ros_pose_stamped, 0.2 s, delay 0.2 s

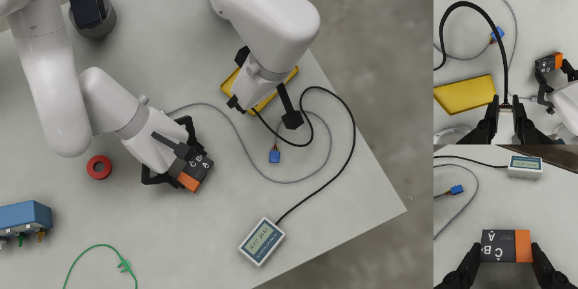R 415 108 28, 51 43 -74, 65 -76 0, 75. L 355 262 124, -4 -27 -96, 36 -90 24, 21. Camera 709 163 1018, -31 2 -95, 29 95 -8
right_pose: {position: {x: 0.4151, y: 0.1077, z: 0.0276}, orientation: {x: -0.876, y: -0.322, z: -0.337, w: 0.122}}
right_gripper: {position: 0.0745}
left_pose: {position: {x: 0.3546, y: 0.2620, z: 0.1239}, orientation: {x: 0.974, y: 0.178, z: -0.042, w: 0.131}}
left_gripper: {position: 0.0215}

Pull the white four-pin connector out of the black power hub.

right_pose: {position: {x: 0.4151, y: 0.1077, z: 0.0256}, orientation: {x: -0.876, y: -0.322, z: -0.337, w: 0.122}}
right_gripper: {position: 0.0649}
left_pose: {position: {x: 0.3216, y: 0.2828, z: 0.1103}, orientation: {x: 0.996, y: 0.036, z: -0.040, w: 0.069}}
left_gripper: {position: 0.0001}
